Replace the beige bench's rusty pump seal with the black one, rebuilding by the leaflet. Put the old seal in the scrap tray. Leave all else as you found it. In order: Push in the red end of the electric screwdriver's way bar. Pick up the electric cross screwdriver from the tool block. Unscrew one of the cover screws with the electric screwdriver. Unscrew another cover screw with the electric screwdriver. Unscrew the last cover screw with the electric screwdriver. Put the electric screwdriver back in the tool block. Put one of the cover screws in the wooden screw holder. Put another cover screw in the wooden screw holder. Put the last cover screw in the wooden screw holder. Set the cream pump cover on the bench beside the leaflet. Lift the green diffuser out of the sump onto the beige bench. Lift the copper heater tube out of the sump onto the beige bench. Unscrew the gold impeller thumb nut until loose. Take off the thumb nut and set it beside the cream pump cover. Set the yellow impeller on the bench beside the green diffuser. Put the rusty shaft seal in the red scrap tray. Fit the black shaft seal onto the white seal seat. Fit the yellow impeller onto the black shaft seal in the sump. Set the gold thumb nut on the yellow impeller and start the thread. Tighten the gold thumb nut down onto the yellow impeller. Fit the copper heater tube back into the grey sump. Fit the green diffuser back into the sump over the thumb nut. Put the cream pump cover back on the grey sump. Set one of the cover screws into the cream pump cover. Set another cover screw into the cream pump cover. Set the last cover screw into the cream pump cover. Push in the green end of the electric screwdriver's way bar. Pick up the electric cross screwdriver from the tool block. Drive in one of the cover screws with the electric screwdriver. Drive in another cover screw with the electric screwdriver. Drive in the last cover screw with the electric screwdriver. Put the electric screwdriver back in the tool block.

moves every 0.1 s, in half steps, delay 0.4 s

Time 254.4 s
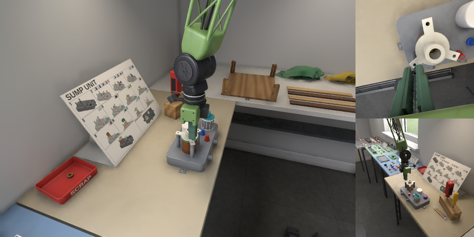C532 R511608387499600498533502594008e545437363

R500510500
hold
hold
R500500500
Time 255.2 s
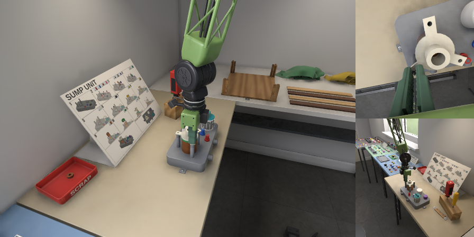C532 R511612387499600497533503594008e543440365

hold
hold
hold
R500476500
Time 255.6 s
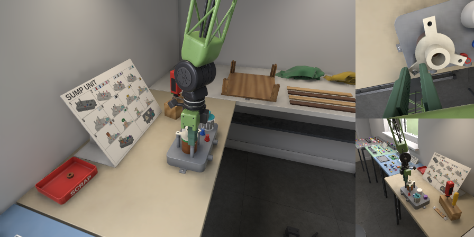C532 R511612387499600497533503594019e543440365

R501452506
R505440526
R505448555
R509476583
R510504599
R509520606501500498500
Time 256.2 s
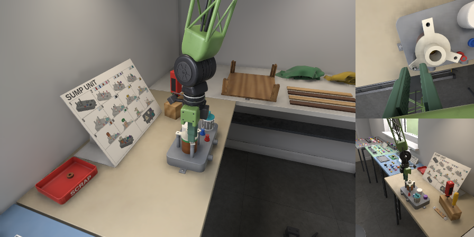C532 R512607388499600497533503594019e546436363

R511520607
R512518605
R512520605503500500500
R509520606
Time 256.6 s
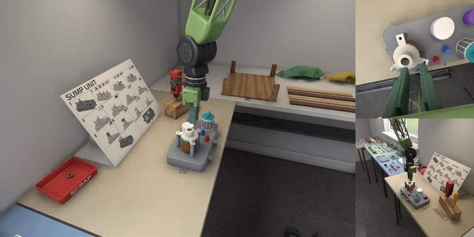C532 R513601404499600497533503594019e554435370

R510520604
R512520605
R512520605
R509520606503500500500
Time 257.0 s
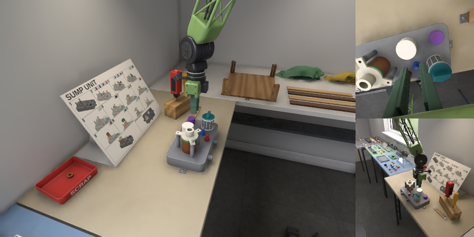C532 R516605428500600498533502594019e557444384

R510522604
R510530599
R510544589
R507560563503500500500
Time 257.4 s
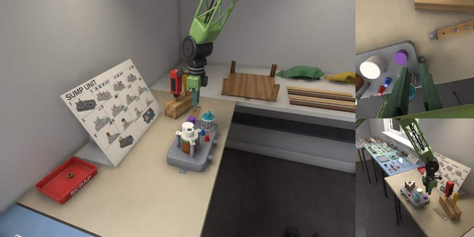C532 R518609452500600498533502594019e560454397

R503568538
R501564516
R499552504
R500528500
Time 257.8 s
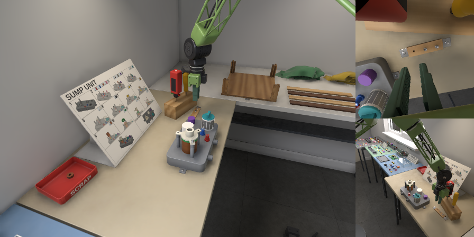C532 R520617474500600499533501594019e562467410

hold
hold
hold
hold
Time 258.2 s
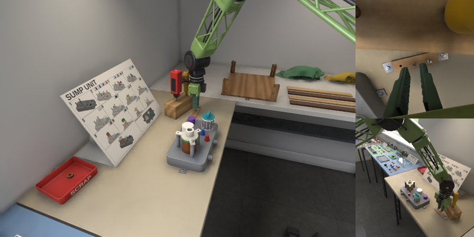C532 R521630479500600500533500594019e560478417

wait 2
R498512499
R498520499
R500522500
R500516500
R499508502
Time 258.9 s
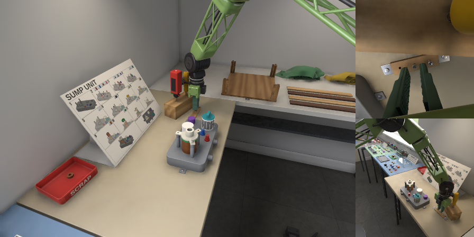C532 R521631479500600500533500594019e560479417

hold
hold
R500500500500500500481
hold
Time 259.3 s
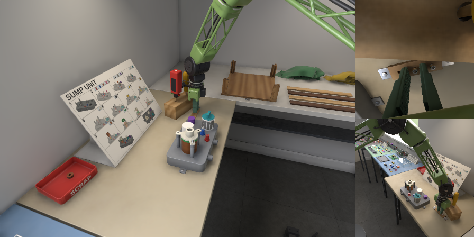C532 R521636479500600500533500594019e559482418

hold
hold
hold
hold
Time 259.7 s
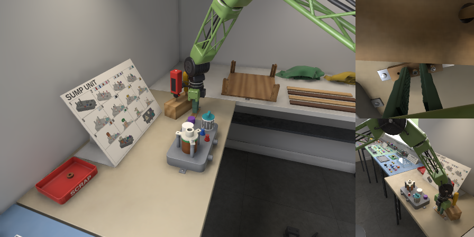C532 R520636479500600500533500594017e559482418

hold
hold
R500480500
R500458497
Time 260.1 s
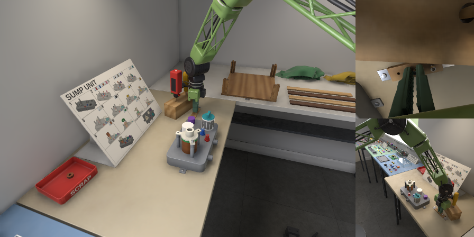C532 R520636479500600500533500594008e559482418

R497440485
R491438465
R484446439
R479462420
R475472412
R474474409
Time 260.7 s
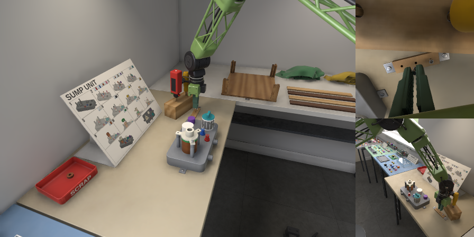C532 R520628478500600500533500594008e560476415

R476474408
R474474409
R474474409
R474474409
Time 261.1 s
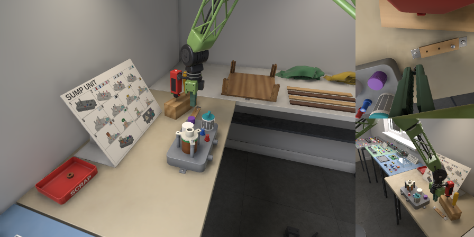C532 R516618461500600500533500594008e557463404

R474474409
R476474408
R474474409
R474474409
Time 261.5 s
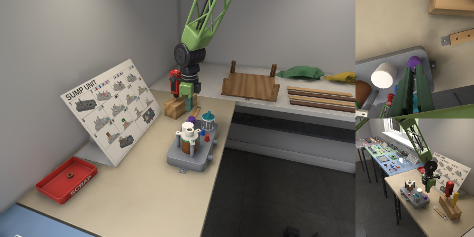C532 R510612441500600500533500594008e553454391

R474474409
R478480414
R484502442
R492522471
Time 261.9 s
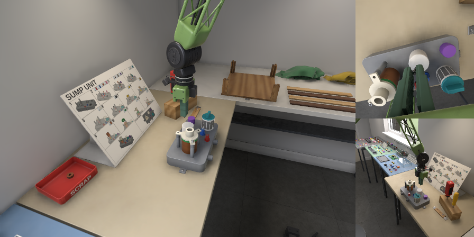C532 R504607420500600500533500594008e548445378

R496522492
R500506497
hold
R500500500
